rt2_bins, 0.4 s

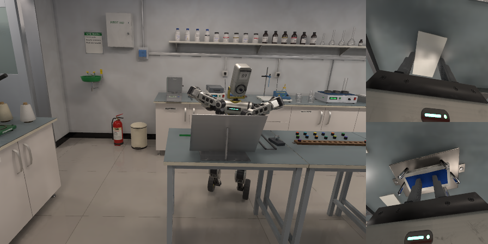R 422 -62 49, 0 0 -100, 36 -93 0, 28. L 509 133 14, 0 0 -100, 25 -97 0, 59. Base. Camera 2043 230 605, -90 -32 -29, -35 94 3

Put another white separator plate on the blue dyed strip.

0 128 128 161 128 128 128 189 128 128 148 128 128 128 139 128 128 128
